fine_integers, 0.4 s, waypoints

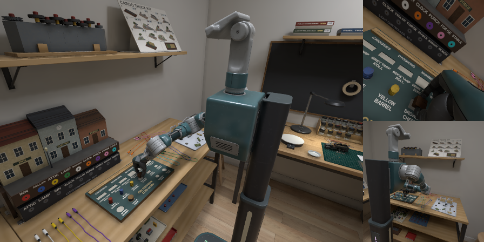R 442 130 50, -1 2 -100, 100 -2 -1, 8, tips 15 30 125, 15 61 126, 7 45 64, -10 43 57, -22 41 52. Base. Camera -118 651 680, 48 -78 -40, -85 -53 2
44233,12967,4958,-22348,-21822,-113,814,1521,2973,12464,1534,6094,12597,678,4482,6376,-978,4273,5697,-2152,4114,5192,0,0,0

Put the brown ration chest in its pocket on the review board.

44195,13001,4471,-22346,-21824,-107,0,1589,3977,12227,1677,5094,12304,671,4425,6430,-993,4257,5674,-2088,4031,5257,-11,6,0
